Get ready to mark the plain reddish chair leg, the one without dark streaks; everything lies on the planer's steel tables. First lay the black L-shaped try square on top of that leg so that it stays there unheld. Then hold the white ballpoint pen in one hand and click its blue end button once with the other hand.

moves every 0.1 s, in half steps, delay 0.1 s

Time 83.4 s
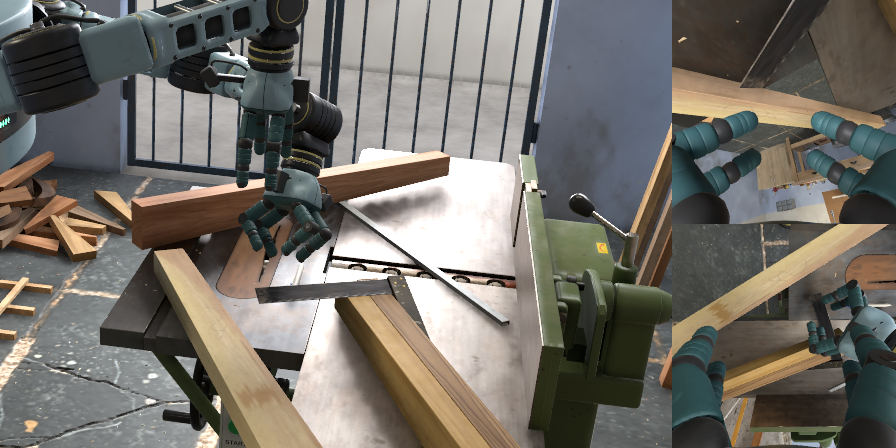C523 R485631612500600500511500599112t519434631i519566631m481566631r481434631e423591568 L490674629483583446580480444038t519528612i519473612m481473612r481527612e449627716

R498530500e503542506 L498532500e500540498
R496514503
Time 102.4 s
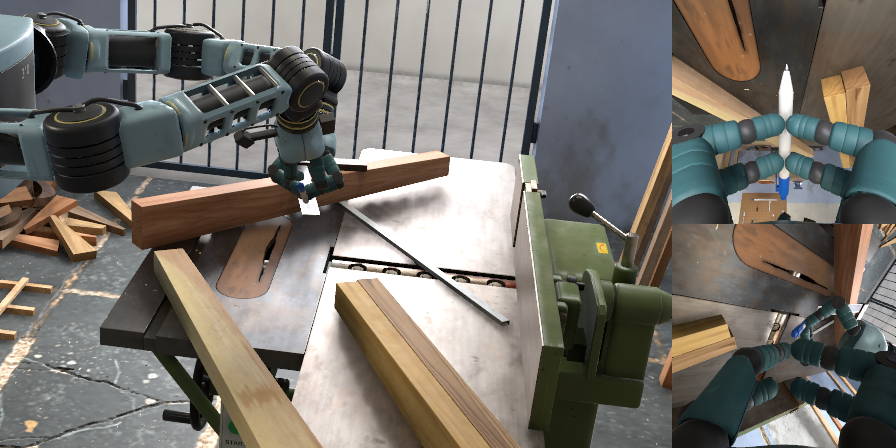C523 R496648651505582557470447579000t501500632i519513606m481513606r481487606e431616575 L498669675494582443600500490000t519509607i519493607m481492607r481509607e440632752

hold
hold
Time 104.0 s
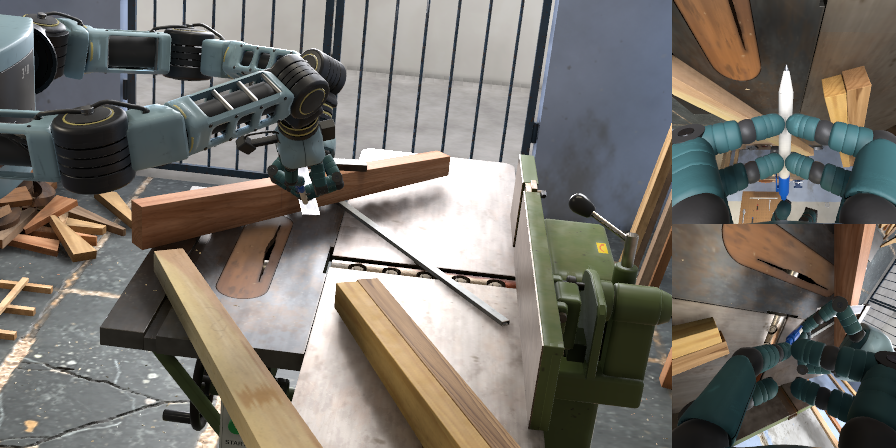C523 R497653657505582557470447579000t501500632i519513606m481513606r481487606e433618579 L498669675494582443600500490000t519509607i519493607m481492607r481509608e440632752

R498510514
R498508510
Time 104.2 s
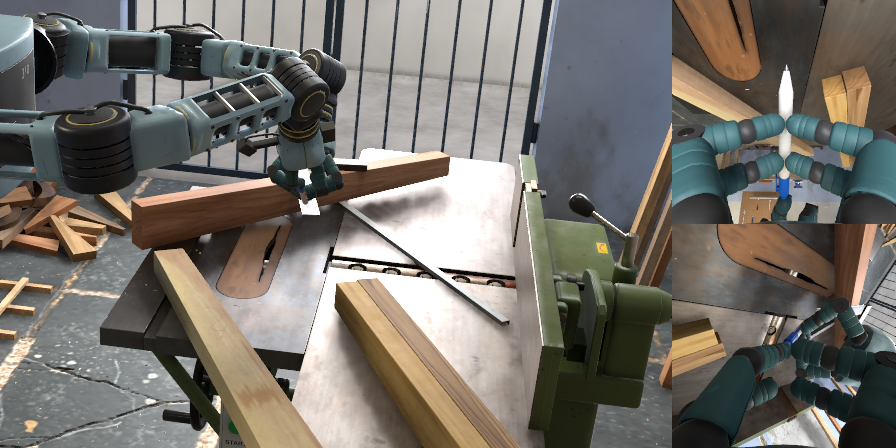C523 R497654659505582557470447579000t501500632i519513606m481513606r481487606e433618580 L498669675494582443600500490000t519509607i519493607m481492607r481509608e440632752

R497506509 L497498496
hold
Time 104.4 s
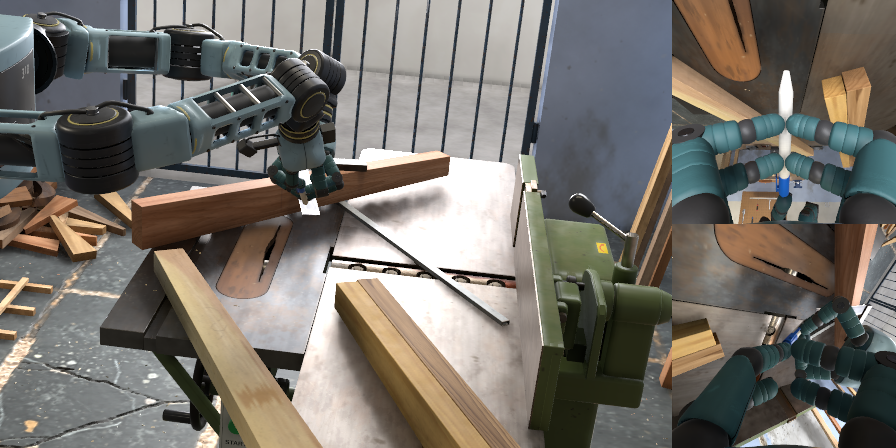C523 R497655659506582557470447579000t501500632i519513606m481513606r481487606e434619581 L498670675494582443600500490000t519509607i519493607m481492607r481509608e440633752

R496502503
R495496495t500501500
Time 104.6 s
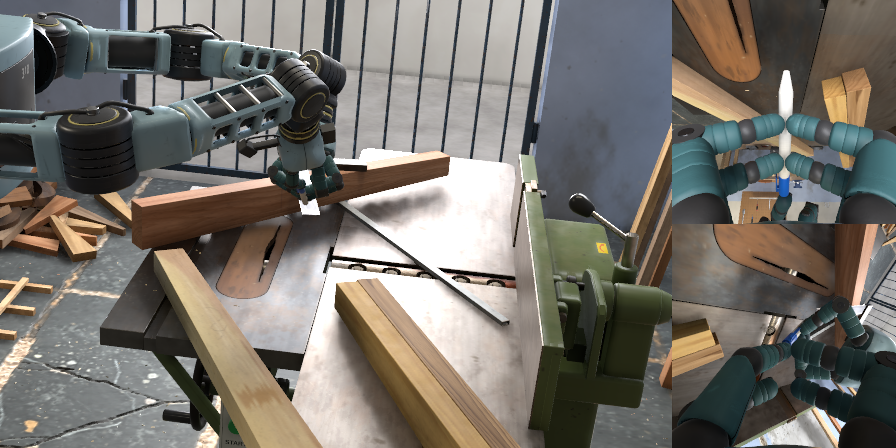C523 R497655660506582557470447579000t501500632i519513606m481513606r481487606e434619581 L498670675494582443600501490000t519509607i519493607m481492607r481509608e440633752

R495488483
R493476467
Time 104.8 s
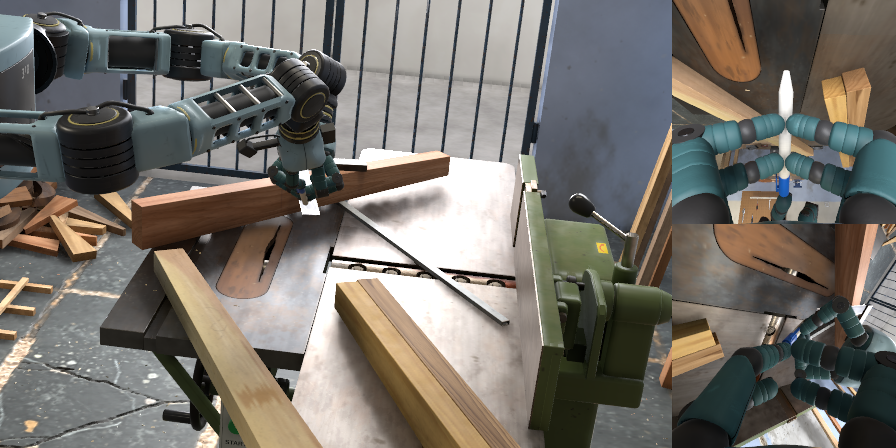C523 R497655659506582557470447579000t501500632i519513606m481513606r481487606e434619581 L498670675494582443600501490000t519509607i519493607m481492607r481509608e440633752

R493466453
R492460447
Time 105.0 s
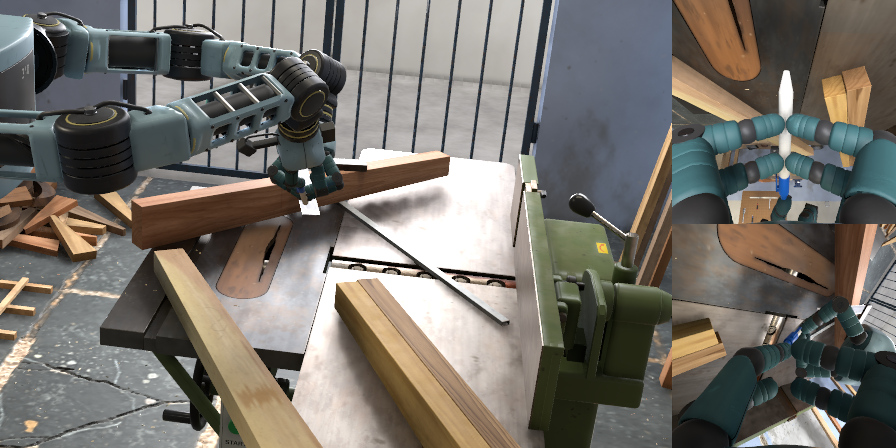C523 R497653657506582557470447579000t501501632i519513606m481513606r481487606e433618579 L498670675494582442600500490000t519509607i519493607m481492607r481509608e440633752

R492464449
R493476467
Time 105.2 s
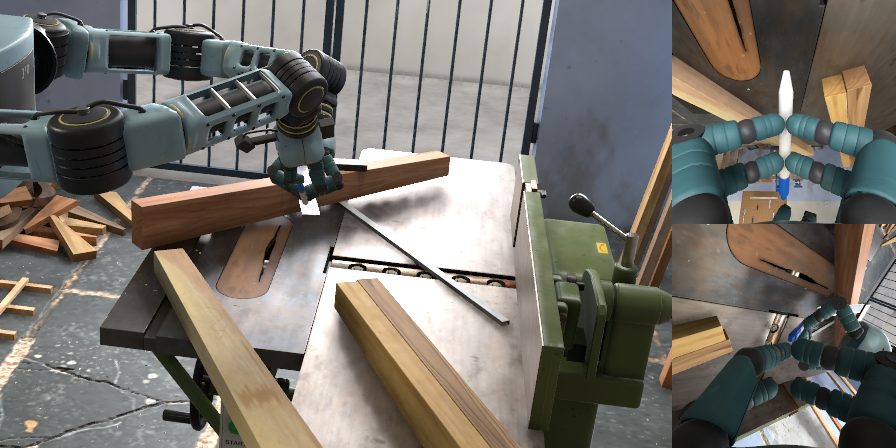C523 R496650653506582557470447579000t501501632i519513606m481513606r481487606e432617576 L498669674494582443600500490000t519509607i519493607m481492607r481509608e440632752

R495488483
hold
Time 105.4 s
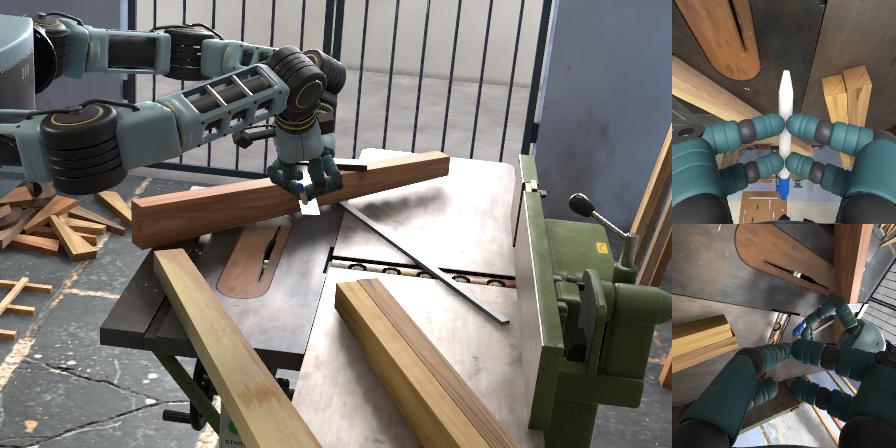C523 R496648649506582557470447579000t501501632i519513606m481513606r481487606e431616574 L498669674494582443600500490000t519509607i519493607m481492607r481509608e440632752

hold
hold
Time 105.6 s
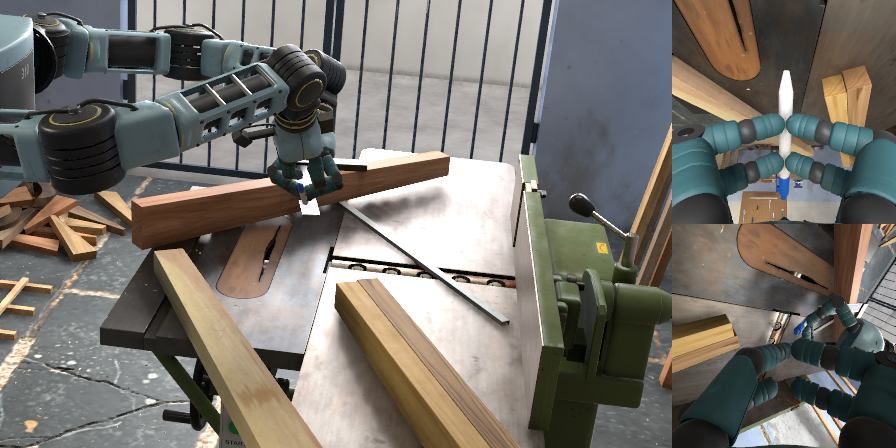C523 R496647648506582557470447579000t501501632i519513606m481513606r481487606e431616574 L498669674494582443600500490000t519509607i519493607m481492607r481509608e440632752

L498502498506500499500t500489490i500516484m500516485r500483482
L498506498514500498500
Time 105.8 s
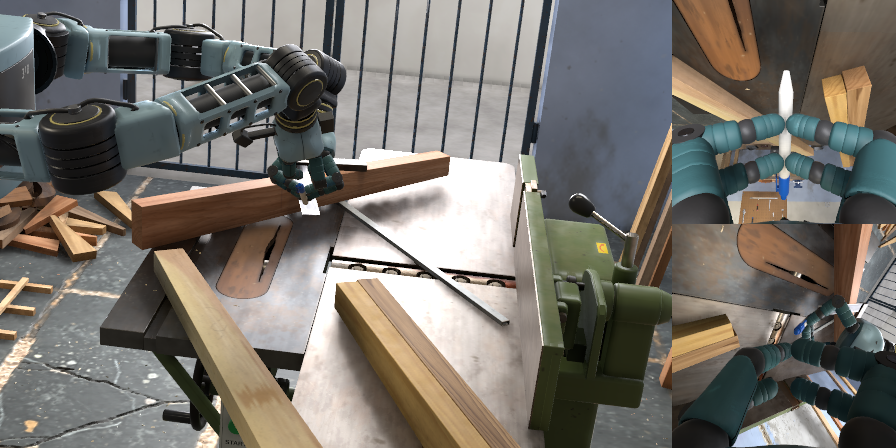C523 R496647649506582557470447579000t501501632i519513606m481513606r481487606e431616574 L498669674494582443600500490000t519509607i519493607m481492607r481509608e440632752

L498516498528500496500
L497526496542500496500
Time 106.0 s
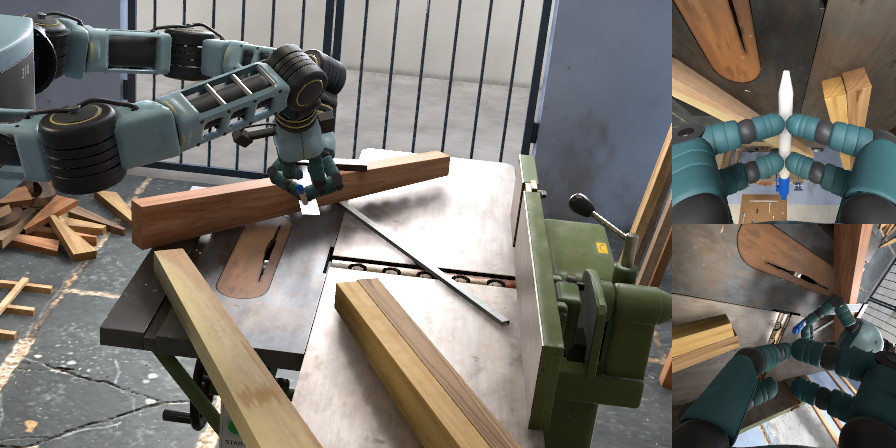C523 R496647649506582557470447579000t501501632i519513606m481513606r481487606e431616574 L498670674494583445600500490000t519509607i519493607m481492607r481509608e440632751

L497540494554500494500
L497556492560500493500
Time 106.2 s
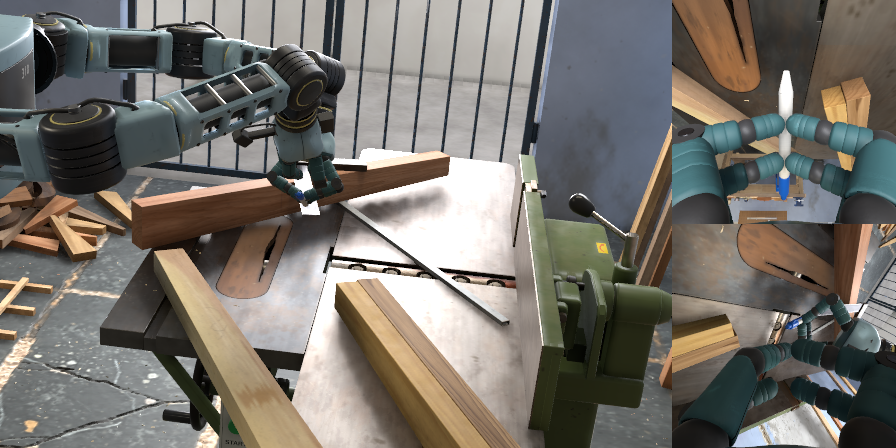C523 R496647649506582557470447579000t501501632i519513606m481513606r481487606e431616574 L498672674495589454600500490000t519509607i519493607m481492607r481509608e442630749

L497578494556500494500
L497596496550500494500
